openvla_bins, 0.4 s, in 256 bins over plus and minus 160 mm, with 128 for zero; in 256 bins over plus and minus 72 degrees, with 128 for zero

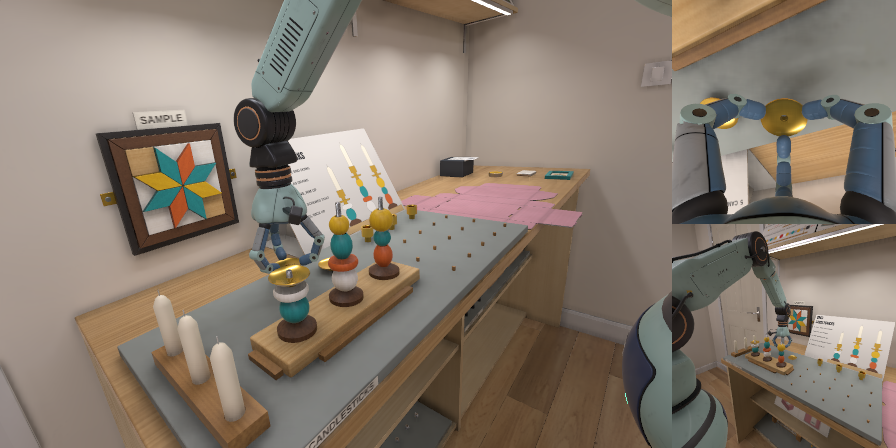R -88 75 602, 10 95 30, -99 7 9, 44, tips 0 -30 133, 26 15 132, -26 15 132. Base. Camera 1109, -9 -95 -31

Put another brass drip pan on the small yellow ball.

129 81 107 127 120 126 53 128 128 128 128 128 128 128 128 128 128 128 128
